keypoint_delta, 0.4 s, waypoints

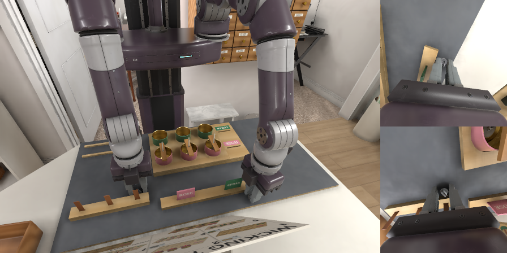R -143 486 329, 0 100 0, 98 0 21, 28. L 183 483 311, -1 100 1, 40 1 -92, 15. Base. Camera 513, 1 62 79, 100 -1 0

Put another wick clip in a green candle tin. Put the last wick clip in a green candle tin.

R500500500527500505473500494 L500499500496501508504501492 B500500500
